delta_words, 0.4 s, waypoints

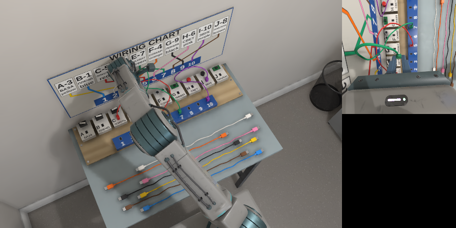R -98 1156 643, 26 96 13, 47 -1 -88, 14. Base. Camera 1358, 1 90 43, 100 -1 0

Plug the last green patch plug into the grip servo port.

R right 4 down 93 away 25 tipaway 10 cw 2 tipright 15 close 14 B500500500
